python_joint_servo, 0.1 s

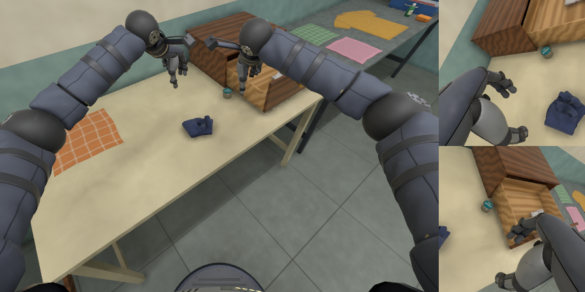R joints 79 20 -72 79 44 -84 61, 677 -79 250, 1 0 -100, 99 -12 1, 57, tips 15 11 124, 24 83 126, 7 83 125, -10 40 66, -21 39 60. L joints 73 25 -58 72 50 -74 27, 710 133 252, 2 0 -100, -98 22 -2, 56, tips 15 -11 124, 23 -83 125, 6 -83 125, -10 -40 66, -21 -39 59. Torso joints 755. Base. Head 0 53. Camera 125 -3 639, 61 0 -79, 0 -100 0
right.servo_j([1.386, 0.350, -1.253, 1.378, 0.769, -1.459, 1.063])
right.gripper.move(0.057)
right.move_thumb(0.015, 0.011, 0.124)
right.move_index(0.024, 0.083, 0.126)
right.move_middle(0.007, 0.083, 0.125)
right.move_ring(-0.010, 0.040, 0.066)
right.move_little(-0.021, 0.039, 0.060)
left.servo_j([1.280, 0.433, -1.014, 1.259, 0.875, -1.284, 0.466])
left.gripper.move(0.056)
left.move_thumb(0.015, -0.011, 0.124)
left.move_index(0.023, -0.083, 0.125)
left.move_middle(0.006, -0.083, 0.125)
left.move_ring(-0.010, -0.040, 0.066)
left.move_little(-0.021, -0.039, 0.059)
torso.move(0.755)
base.move(0.000, 0.000, 0.000)
head.move(-0.002, 0.919)

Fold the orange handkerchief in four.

right.servo_j([1.387, 0.347, -1.255, 1.376, 0.768, -1.461, 1.063])
right.move_little(-0.021, 0.039, 0.059)
left.servo_j([1.278, 0.435, -1.012, 1.259, 0.878, -1.283, 0.464])
left.move_little(-0.021, -0.039, 0.060)
base.move(0.034, 0.002, 0.115)
